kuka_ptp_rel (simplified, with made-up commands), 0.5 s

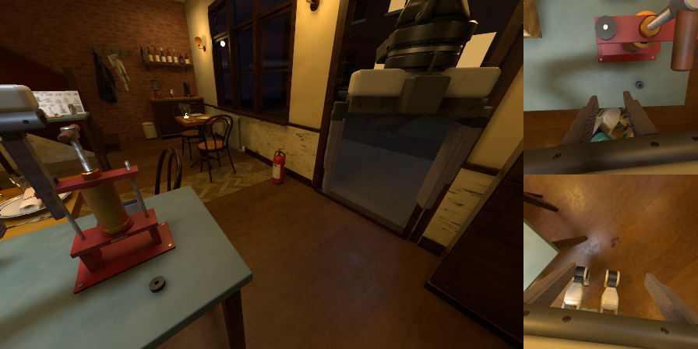R joints 140 16 -111 76 -43 98 -126, 434 -75 243, 0 0 -100, 0 -100 0, 128. L joints 27 114 14 114 132 -115 -89, 243 396 227, 0 -1 -100, 86 -51 0, 47. Torso joints 195. Base. Head 17 27. Camera 158 27 394, 85 26 -46, 29 -96 0

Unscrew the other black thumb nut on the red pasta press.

R: PTP_REL {A1 0.00, A2 -0.06, A3 0.01, A4 -0.10, A5 0.01, A6 0.05, A7 -0.02}
L: PTP_REL {A1 -13.65, A2 14.37, A3 -6.59, A4 -25.59, A5 -1.27, A6 5.05, A7 -44.19}
